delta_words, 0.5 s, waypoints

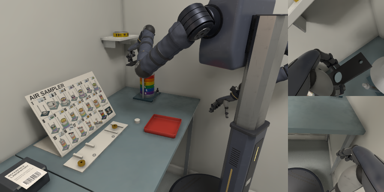R 477 585 1067, -25 93 -28, -59 8 80, 96, tips 15 -12 123, 21 106 124, 4 106 125, -13 107 122, -28 104 102. L -61 283 1230, -1 100 -1, 90 0 -43, 37, tips 15 -21 124, 24 -72 125, 7 -72 125, -10 -43 56, -22 -42 50. Camera 572, 0 40 92, 100 1 0

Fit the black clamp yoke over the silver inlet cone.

R right 0t500500500i500500500m500500500r500500500 L right 75 up 8 away 79 tipaway 0 close 15t502477494i499511498m499511497r500501500l501500500
